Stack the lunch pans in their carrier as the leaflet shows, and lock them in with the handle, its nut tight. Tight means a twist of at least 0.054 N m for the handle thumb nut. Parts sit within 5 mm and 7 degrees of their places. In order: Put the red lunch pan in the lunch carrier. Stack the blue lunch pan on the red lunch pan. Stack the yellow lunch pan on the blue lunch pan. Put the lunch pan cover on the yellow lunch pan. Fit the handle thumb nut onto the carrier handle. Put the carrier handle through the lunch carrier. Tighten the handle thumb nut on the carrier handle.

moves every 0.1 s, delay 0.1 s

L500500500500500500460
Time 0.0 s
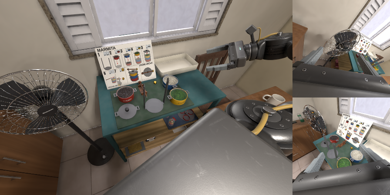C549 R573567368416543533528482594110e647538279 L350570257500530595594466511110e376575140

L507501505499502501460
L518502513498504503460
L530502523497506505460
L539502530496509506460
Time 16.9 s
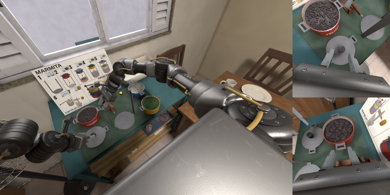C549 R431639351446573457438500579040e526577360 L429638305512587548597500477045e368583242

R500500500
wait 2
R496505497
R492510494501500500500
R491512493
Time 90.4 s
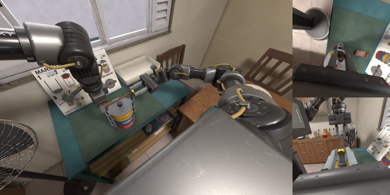C549 R485600346422500438441470575032e596580352 L453601321495600495438501579023e418510280

hold
hold
R500500500499500500490
hold
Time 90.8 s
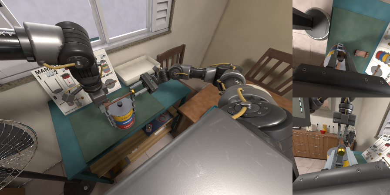C549 R485600346422500438442464573032e596580352 L453601321495600495438501579023e418510280

hold
hold
R500499499491500492500e501498500
R500499499473500478500
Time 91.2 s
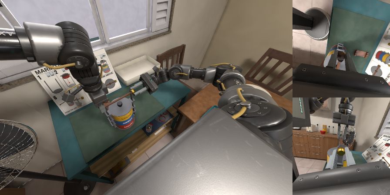C549 R485600346422500438441469575024e596580352 L453601321495600495438501579023e418510280

R500500499459500468500
R500500499454500464500
R500500500454500463500
R499500500453500463500
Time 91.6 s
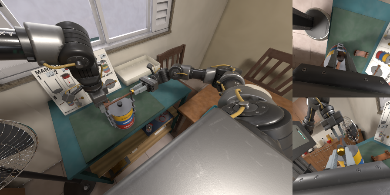C549 R485600346422500438444544570024e596582351 L453601321495600495438501579023e418510280

R499499500453500463500
R500499499454500463500
R500500499454500463500
R499500499454500463500
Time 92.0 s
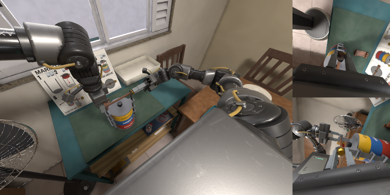C549 R485600346422500438482596522024e595586350 L453601321495600495438501579023e418510280

R499500500453500463500
R499500500454500463500
R500500499453500463500e499506497
R500500499453500463500
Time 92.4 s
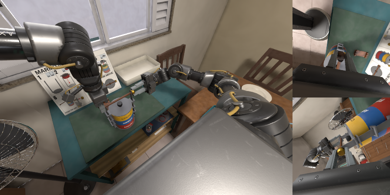C549 R485600346422500438532586459024e594589349 L453601321495600495438501579023e418510280

R500500499453500463500
R499500500453500462500
R499500500454500462500
R499500499454500463500
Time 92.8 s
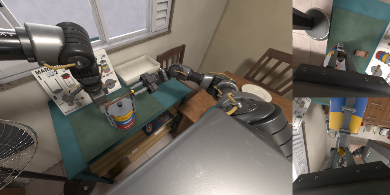C549 R484600346421500438561519423024e593593348 L453601321495600495438500579023e418510281

R500500499454500464500
R500500499453500463500
R500500499453500463500
R499500499453500463500
